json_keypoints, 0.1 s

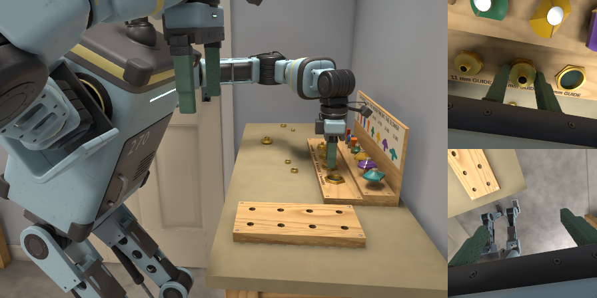R 349 -275 301, 1 -1 -100, 0 -100 1, 110. L 555 174 39, 0 0 -100, 7 -100 0, 38. Base. Camera 509 -751 396, -25 91 -33, 97 25 -4
{"right": {"points": [348.0, -274.1, 421.1, 348.7, -209.8, 300.8, 348.8, -339.8, 301.5]}, "left": {"points": [555.0, 173.7, 159.0, 556.9, 144.9, 39.0, 553.0, 202.3, 39.0]}, "base": [0.0, 0.0, 0.000]}

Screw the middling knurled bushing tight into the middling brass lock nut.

{"right": {"points": [347.9, -274.4, 421.0, 348.7, -210.1, 300.7, 348.8, -340.1, 301.4]}, "left": {"points": [555.0, 173.7, 157.7, 547.9, 150.9, 37.8, 561.9, 196.3, 37.7]}, "base": [0.0, -0.2, 0.000]}
